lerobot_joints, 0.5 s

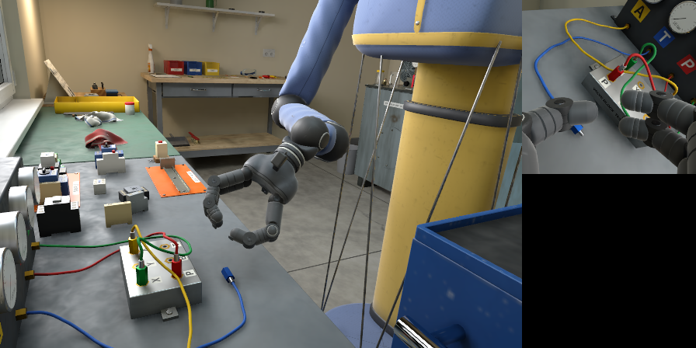R joints 14 16 -68 105 47 -52 67, 683 119 91, 81 19 -55, 49 -74 46, 22, tips 0 -23 158, 15 21 160, -15 22 160. Torso joints 891. Camera 933 647 391, -49 -81 -31, -86 51 5
{"j1.pos": 14.3, "j2.pos": 16.1, "j3.pos": -67.6, "j4.pos": 104.8, "j5.pos": 47.2, "j6.pos": -51.7, "j7.pos": 67.4, "grip.pos": 14, "thumb_x.pos": 0.0, "thumb_y.pos": -22.7, "thumb_z.pos": 158.3, "index_x.pos": 15.2, "index_y.pos": 21.3, "index_z.pos": 160.0, "middle_x.pos": -15.2, "middle_y.pos": 21.6, "middle_z.pos": 159.5, "t1.pos": 891.1}

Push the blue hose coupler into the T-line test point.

{"j1.pos": 23.9, "j2.pos": 11.6, "j3.pos": -74.8, "j4.pos": 101.8, "j5.pos": 63.9, "j6.pos": -76.0, "j7.pos": 45.1, "grip.pos": 14, "thumb_x.pos": 0.0, "thumb_y.pos": -23.3, "thumb_z.pos": 158.3, "index_x.pos": 15.2, "index_y.pos": 21.0, "index_z.pos": 159.8, "middle_x.pos": -15.2, "middle_y.pos": 21.5, "middle_z.pos": 159.6, "t1.pos": 892.5}
